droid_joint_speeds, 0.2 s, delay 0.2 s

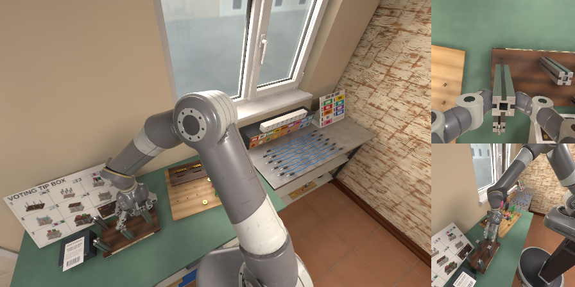R joints -23 37 35 107 -41 51 -51, 397 410 236, -1 2 -100, -33 94 2, 17, tips 0 -21 174, 30 103 173, 0 19 177, -30 99 175. Torso joints 869. Base. Camera 21 144 962, 71 -11 -70, -16 -99 0

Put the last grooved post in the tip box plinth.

[-0.15, 0.32, -0.21, -0.03, -0.13, -0.34, 0.26, 0.98, 0.000, 0.000, 0.000, 0.000, 0.000, 0.000, 0.000, 0.000, 0.000, 0.000, 0.000, 0.000, 0.000, 0.000, 0.000, 0.00]
